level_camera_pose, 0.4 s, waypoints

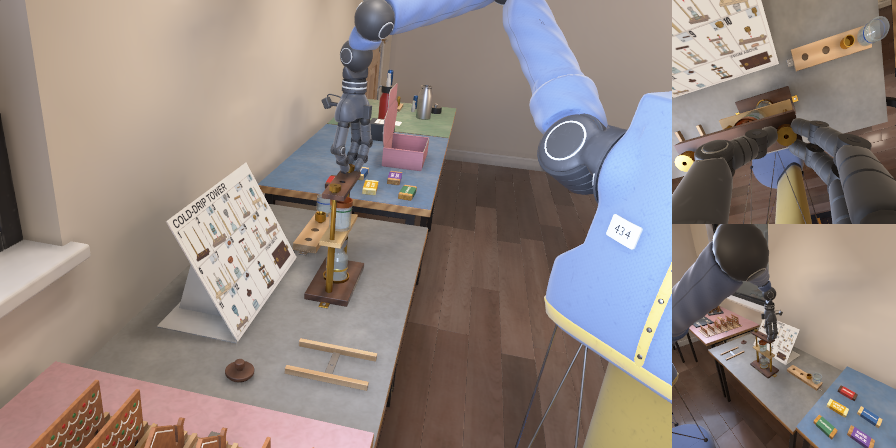R 59 436 1368, 0 100 0, 56 0 83, 14, tips 0 -19 176, 15 18 178, -15 17 178. Base. Camera 744, 2 40 91, 100 -6 0
R515609592500600500556500583014t500500500i500500500m500500500 B500500500

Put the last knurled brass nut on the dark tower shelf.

R514609592500600500598500518001t500512495i500491497m500489496
